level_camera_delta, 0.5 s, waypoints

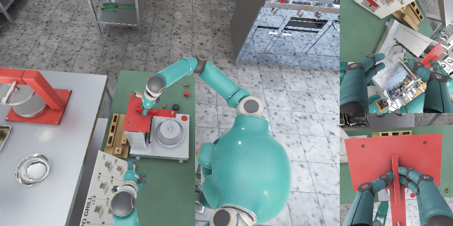R -84 827 469, -26 96 5, 7 -3 100, 5, tips 0 -12 145, 12 10 146, -12 10 146. L -92 839 182, 8 77 63, -41 -55 72, 51, tips 0 34 146, 12 -33 147, -12 -33 147. Base. Camera 1174, 5 88 48, 100 -5 0

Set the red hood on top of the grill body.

R501514499501500499495t500535477i500469481m500469481 L500500500500500500499t500500500i500499500m500500500
